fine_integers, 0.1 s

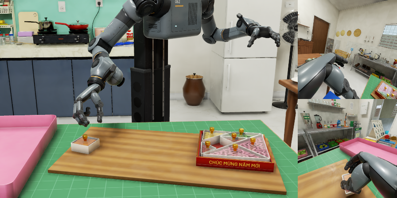R 278 -682 118, 56 -12 -82, -21 -98 0, 32, tips 17 23 123, 26 71 124, 6 71 124, -13 40 66. L 454 155 325, 37 -75 -55, -93 -26 -27, 96, tips 17 13 122, 29 -106 123, 6 -107 125, -18 -107 121. Base. Camera 1197 -1323 512, -68 68 -28, 71 71 -1
27819,-68167,11801,29242,-3149,9195,3190,1651,2283,12318,2573,7103,12431,560,7144,12433,-1310,4012,6645,45434,15482,32530,18667,-16368,12461,9600,1685,1263,12196,2906,-10596,12350,560,-10688,12460,-1799,-10703,12099,0,0,0

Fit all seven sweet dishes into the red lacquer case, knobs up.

26108,-69750,10489,29128,-3523,9159,3192,1665,2236,12297,2554,7110,12428,560,7150,12429,-1329,4010,6656,45455,15477,32519,18671,-16368,12458,9600,1683,1261,12197,2905,-10594,12350,560,-10685,12460,-1800,-10705,12098,-2,-1,3
